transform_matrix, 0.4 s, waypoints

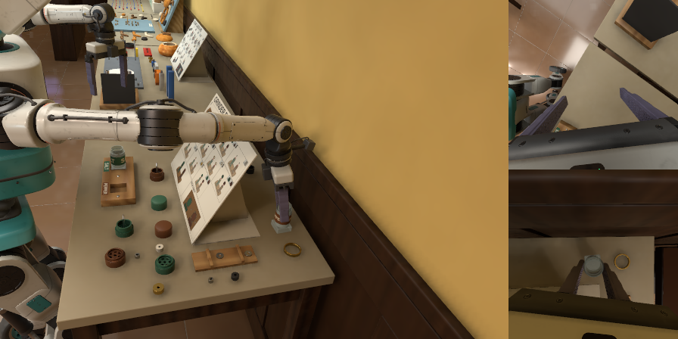R 617 -492 66, 18 -10 -98, -49 -87 0, 45. L 420 300 183, 0 0 -100, 93 37 0, 128. Base. Camera -9 -1070 693, 56 65 -51, 79 -60 11
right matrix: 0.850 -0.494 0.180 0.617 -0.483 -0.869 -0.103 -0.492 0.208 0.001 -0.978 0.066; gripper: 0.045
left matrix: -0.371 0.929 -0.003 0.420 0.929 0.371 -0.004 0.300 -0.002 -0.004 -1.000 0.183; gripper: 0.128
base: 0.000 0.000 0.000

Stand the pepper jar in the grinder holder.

right matrix: 0.955 -0.211 0.207 0.626 -0.206 -0.977 -0.045 -0.420 0.211 0.001 -0.977 0.194; gripper: 0.039
left matrix: -0.371 0.929 -0.002 0.420 0.929 0.371 -0.004 0.300 -0.003 -0.004 -1.000 0.183
